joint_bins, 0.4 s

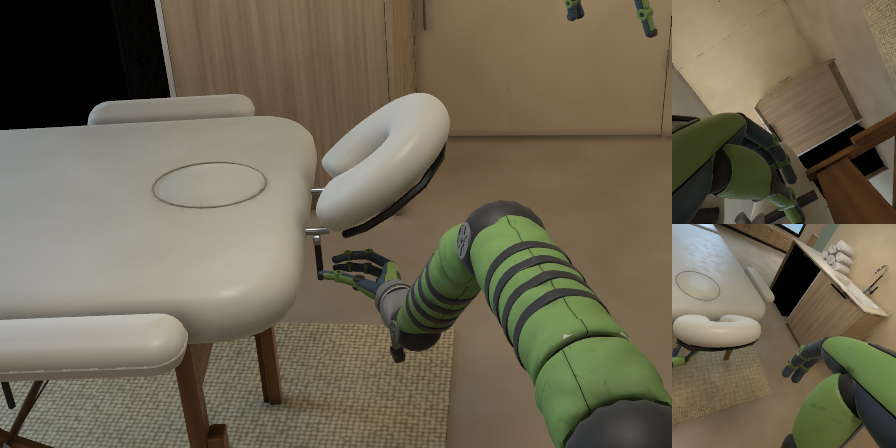R joints 11 5 7 94 -20 44 -1, 613 -381 1021, 0 0 -100, 100 0 0, 118, tips 15 -28 141, 23 110 144, 6 110 144. L joints -30 96 -31 59 16 -52 -85, 904 -43 599, 93 36 -3, -36 93 0, 26, tips 15 -21 147, 23 -62 144, 6 -62 143. Torso joints 273. Camera -295 747 1483, 73 -49 -48, -59 -80 -8

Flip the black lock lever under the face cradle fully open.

128 128 128 128 128 128 128 255 128 128 128 128 128 128 128 128 128 136 136 125 106 128 137 125 55 128 128 128 128 128 128 128 128 128 128
